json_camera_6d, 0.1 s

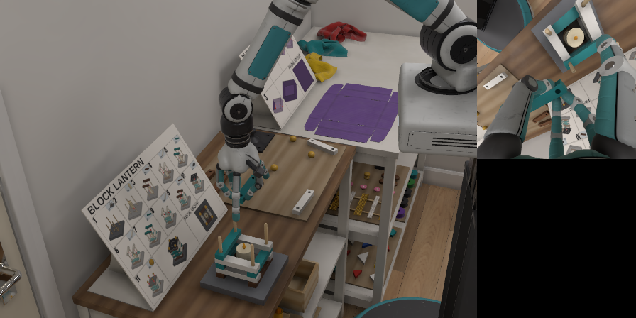R 5 85 1520, 4 84 54, -91 -19 36, 21, tips 0 -19 147, 93 -30 143, 10 15 147, -10 15 146, -94 -31 143. Base. Camera 1074, -5 -84 -54
{"arm": {"position": [0.005, 0.085, 1.520], "rotation": [-0.407, 0.511, -0.757, -0.912, -0.187, 0.364], "gripper": 0.021, "thumb": [0.000, -0.019, 0.147], "index": [0.093, -0.030, 0.143], "middle": [0.010, 0.015, 0.147], "ring": [-0.010, 0.015, 0.146], "little": [-0.094, -0.031, 0.143]}, "base": [0.000, 0.000, 0.000]}

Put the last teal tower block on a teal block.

{"arm": {"position": [0.014, 0.116, 1.476], "rotation": [-0.410, 0.506, -0.759, -0.911, -0.187, 0.367], "gripper": 0.006, "thumb": [0.000, -0.013, 0.145], "index": [0.093, -0.030, 0.143], "middle": [0.009, 0.010, 0.145], "ring": [-0.009, 0.010, 0.144], "little": [-0.094, -0.031, 0.143]}, "base": [0.000, 0.000, 0.000]}
